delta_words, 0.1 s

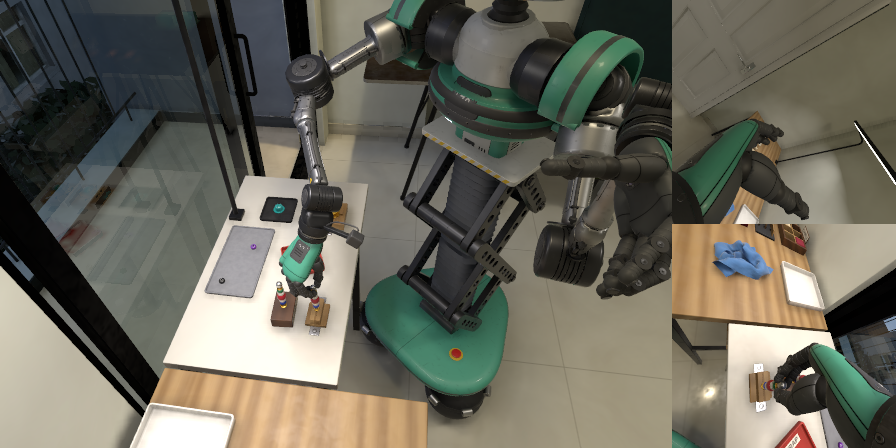R -82 798 575, 16 97 15, -70 22 -68, 4, tips 15 38 124, 24 57 125, 6 57 125, -10 42 57, -22 41 52. L 215 300 283, -93 -6 -36, -32 -31 89, 96, tips 15 12 123, 21 -106 124, 4 -106 125, -13 -107 122, -28 -104 102. Camera 912, -3 72 69, 100 4 0

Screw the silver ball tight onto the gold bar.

R right 1 up 1 near 1 cw 29 close 4t502508498i499495498m500496498r499501499l500501499 L right 0
